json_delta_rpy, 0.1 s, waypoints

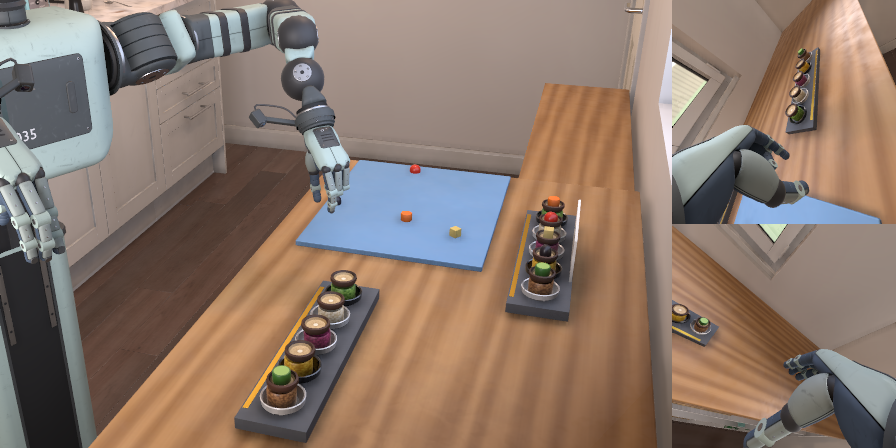R 510 -234 285, 0 0 -100, 100 0 0, 81, tips 13 -10 103, 18 89 104, 3 90 105, -11 90 102. L 405 307 105, 1 -1 -100, -94 33 -1, 21, tips 13 -16 105, 13 -63 105, 5 -36 62, -8 -34 55. Base. Camera 1221 -558 639, -61 66 -43, 74 67 0

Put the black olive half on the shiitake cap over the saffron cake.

{"right": {"position": {"x": 0.2, "y": -0.3, "z": -0.1}}, "left": {"position": {"x": -45.5, "y": 64.2, "z": 0.4}, "rotation": {"roll": 0.0, "pitch": 0.3, "yaw": -2.8}, "thumb": {"thumb_x": 0.2, "thumb_y": -0.9, "thumb_z": 0.0}, "index": {"index_x": -0.3, "index_y": 1.3, "index_z": 0.9}, "middle": {"middle_x": 0.0, "middle_y": -0.1, "middle_z": -0.2}, "ring": {"ring_x": 0.0, "ring_y": 0.0, "ring_z": 0.1}}, "base": {"forward": 0.4, "left": -0.3, "turn_left": 0.0}}
